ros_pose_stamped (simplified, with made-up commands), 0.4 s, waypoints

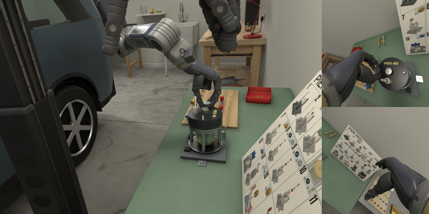R 368 -392 1248, 0 0 -100, 100 0 0, 96, tips 15 -12 123, 21 106 124, 4 106 125, -13 107 122, -28 104 102. L 448 23 993, 0 0 -100, -94 -35 0, 16, tips 17 -30 124, 24 -62 125, 6 -60 125, -10 -40 60, -21 -40 54. Base. Camera 387 -644 1288, -11 90 -42, 99 8 -8
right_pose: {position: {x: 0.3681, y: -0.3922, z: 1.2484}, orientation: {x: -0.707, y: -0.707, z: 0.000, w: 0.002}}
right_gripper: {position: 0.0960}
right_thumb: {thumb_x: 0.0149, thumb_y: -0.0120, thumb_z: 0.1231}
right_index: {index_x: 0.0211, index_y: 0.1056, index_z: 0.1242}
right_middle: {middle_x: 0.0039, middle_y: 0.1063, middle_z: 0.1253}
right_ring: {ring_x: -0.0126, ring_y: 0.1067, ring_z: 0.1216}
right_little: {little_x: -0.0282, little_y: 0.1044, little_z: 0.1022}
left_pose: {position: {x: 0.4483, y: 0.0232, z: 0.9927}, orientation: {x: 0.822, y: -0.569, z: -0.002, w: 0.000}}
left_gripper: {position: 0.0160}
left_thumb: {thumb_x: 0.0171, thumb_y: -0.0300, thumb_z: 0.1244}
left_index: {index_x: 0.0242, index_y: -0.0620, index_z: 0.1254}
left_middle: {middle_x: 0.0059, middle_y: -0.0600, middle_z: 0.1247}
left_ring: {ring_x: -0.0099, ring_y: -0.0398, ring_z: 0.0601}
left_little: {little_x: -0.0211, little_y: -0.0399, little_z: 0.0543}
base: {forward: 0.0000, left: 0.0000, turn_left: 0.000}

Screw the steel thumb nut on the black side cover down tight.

right_pose: {position: {x: 0.3688, y: -0.3931, z: 1.2477}, orientation: {x: -0.707, y: -0.707, z: 0.000, w: 0.002}}
left_pose: {position: {x: 0.4489, y: 0.0227, z: 0.9923}, orientation: {x: 0.646, y: -0.764, z: 0.001, w: 0.000}}
left_gripper: {position: 0.0011}
left_thumb: {thumb_x: 0.0152, thumb_y: -0.0526, thumb_z: 0.1164}
left_index: {index_x: 0.0222, index_y: -0.0506, index_z: 0.1214}
left_middle: {middle_x: 0.0059, middle_y: -0.0520, middle_z: 0.1208}
left_ring: {ring_x: -0.0098, ring_y: -0.0413, ring_z: 0.0564}
left_little: {little_x: -0.0213, little_y: -0.0410, little_z: 0.0516}
